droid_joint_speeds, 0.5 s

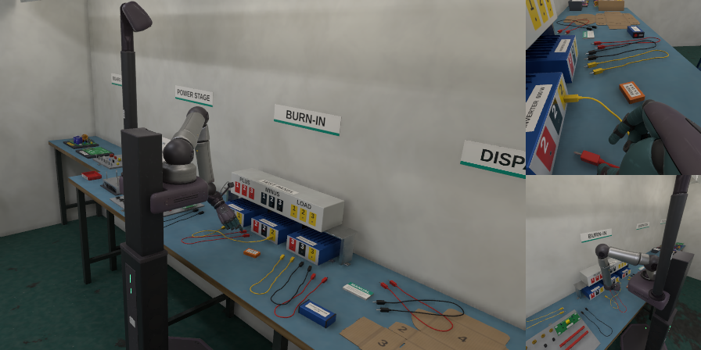R joints -43 75 -10 107 119 -39 45, 413 27 54, 53 -22 -82, -39 -92 -1, 16, tips 15 25 124, 15 68 126, 7 44 74, -10 41 66, -21 39 59. Torso joints 856. Base. Camera -786 -1359 887, 66 69 -29, 73 -68 5

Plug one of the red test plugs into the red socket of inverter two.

[0.10, 0.19, -0.03, -0.23, -0.03, 0.00, -0.05, 0.95, 0.000, 0.010, -0.004, 0.000, -0.010, -0.002, -0.002, 0.000, 0.000, 0.000, -0.002, 0.000, 0.001, -0.002, 0.001, 0.000, 0.000, 0.000, 0.000]
